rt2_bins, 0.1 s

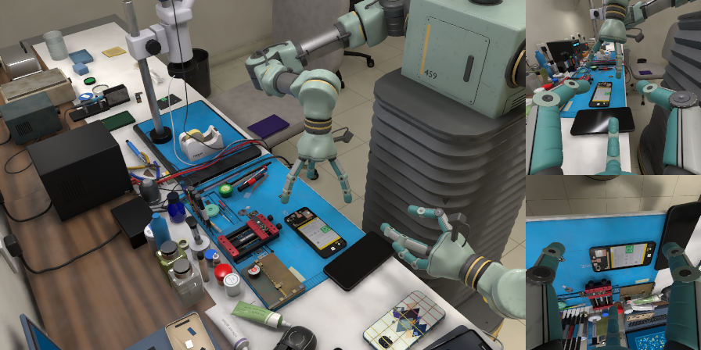R 447 -52 98, 19 16 -97, 51 83 23, 142, tips 0 -82 147, 71 42 146, -71 41 147. L 411 178 133, 8 -99 -11, -89 -13 44, 76, tips 0 46 146, 40 -23 146, -40 -23 146. Camera 963 594 844, -39 -66 -64, -83 55 -7

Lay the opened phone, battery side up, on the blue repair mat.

0 126 119 135 136 118 126 0 128 128 128 128 128 128 128 128 128 128 128 128 128 128 128 119 128 128 128 128 128 128 128 128 128
